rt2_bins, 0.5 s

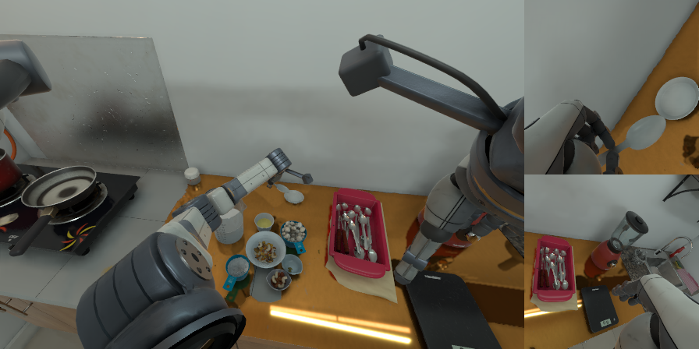R 318 63 447, 0 0 -100, 100 0 0, 96, tips 15 -12 123, 21 106 124, 4 106 125, -13 107 122, -28 104 102. L 468 526 109, -17 27 -95, -81 -58 -2, 0, tips 18 -36 106, 19 -54 108, 7 -45 64, -10 -42 57, -21 -41 52. Camera 90 68 650, 46 61 -64, 80 -60 0

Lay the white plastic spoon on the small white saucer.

0 128 128 128 128 128 128 0 128 128 128 128 128 128 128 128 128 128 128 128 128 128 128 173 125 84 125 96 141 255 128 128 128 128 128 128 128 128 128 128 128 128 128 128 128
